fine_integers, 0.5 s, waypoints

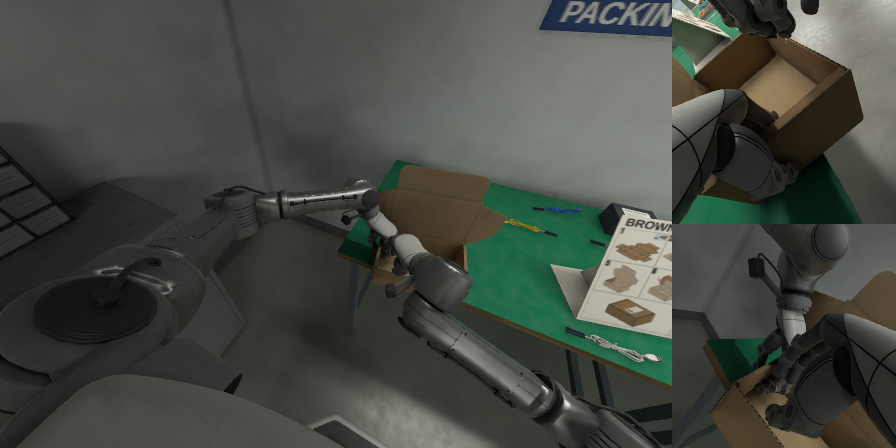R 551 80 934, 27 17 -95, 78 55 32, 32, tips 15 26 134, 25 75 135, 6 75 135, -12 75 131. L 646 141 832, -1 5 -100, -1 100 5, 4, tips 17 -43 133, 27 -64 132, 7 -62 129, -12 -58 126. Base. Head 27 45. Camera 129 38 1472, 63 32 -71, 45 -89 0
55107,7998,93404,13615,26156,4106,3245,1459,2617,13378,2473,7474,13517,627,7489,13517,-1152,7542,13145,64640,14087,83181,143,-31344,-851,361,1746,-4325,13288,2674,-6421,13215,694,-6192,12856,-1188,-5834,12580,0,0,0,4689,7806

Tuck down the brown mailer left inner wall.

54419,10285,89846,14250,24122,6430,3266,1470,2588,13384,2472,7477,13515,626,7563,13514,-1152,7538,13148,64636,14086,83207,144,-31357,-840,0,2339,-7187,11888,2443,-5314,12744,590,-5085,12183,-1152,-5202,12258,-6,6,1,4689,7806
